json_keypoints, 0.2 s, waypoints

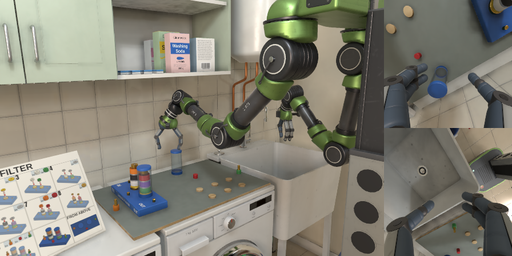R 444 -295 190, 0 -1 -100, -87 49 0, 52, tips 0 -35 145, 12 34 147, -12 34 146. L 721 228 180, 0 0 -100, 64 77 0, 77, tips 0 48 145, 12 -47 147, -12 -46 146. Base. Camera -408 932 546, 78 -59 -21, -60 -80 -3
{"right": {"points": [443.9, -294.2, 310.3, 475.3, -312.5, 190.3, 412.1, -277.2, 190.2], "thumb": [0.0, -35.1, 145.0], "index": [11.5, 34.5, 146.9], "middle": [-11.5, 34.3, 146.4]}, "left": {"points": [721.4, 227.4, 299.7, 752.1, 265.1, 179.7, 689.9, 190.5, 179.6], "thumb": [0.0, 47.7, 145.2], "index": [11.5, -46.6, 146.8], "middle": [-11.5, -46.4, 146.4]}, "base": [0.0, 0.0, 0.000]}

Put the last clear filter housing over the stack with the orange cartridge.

{"right": {"points": [443.9, -294.5, 310.3, 475.6, -312.8, 190.3, 411.7, -277.1, 190.3], "thumb": [0.0, -35.3, 145.0], "index": [11.5, 35.3, 146.9], "middle": [-11.5, 34.6, 146.5]}, "left": {"points": [758.9, 171.6, 293.7, 789.7, 209.7, 173.8, 727.6, 134.2, 173.7], "thumb": [0.0, 48.0, 145.2], "index": [11.5, -47.4, 146.7], "middle": [-11.5, -46.8, 146.4]}, "base": [0.0, -0.1, 0.000]}
